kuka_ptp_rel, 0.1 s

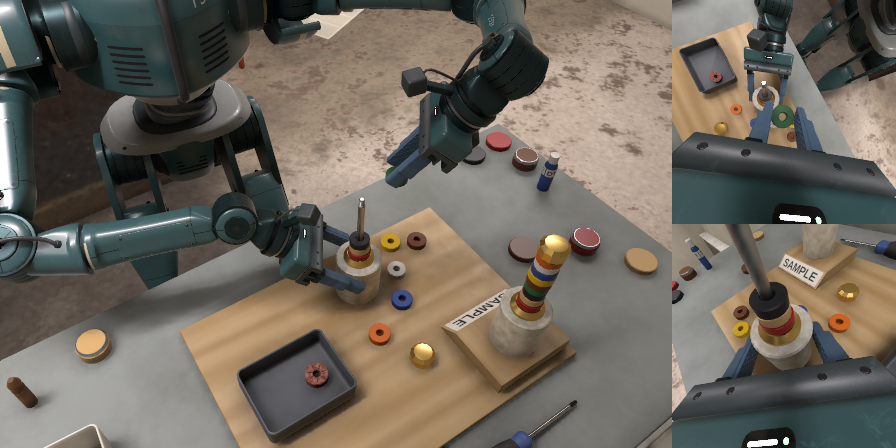R joints 60 15 -85 98 -141 36 -155, 448 168 70, 34 77 -53, 92 -40 1, 71. L joints 99 55 -87 87 -51 97 -81, 441 229 250, -28 -49 -83, -87 50 0, 30. Torso joints 360. Base. Camera 932 -81 784, -60 27 -75, 40 92 0

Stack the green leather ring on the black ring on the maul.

R: GRIP(61.6)
L: PTP_REL {A1 -0.18, A2 -2.34, A3 0.31, A4 -0.53, A5 0.02, A6 -0.42, A7 0.69}
L: GRIP(0.0)
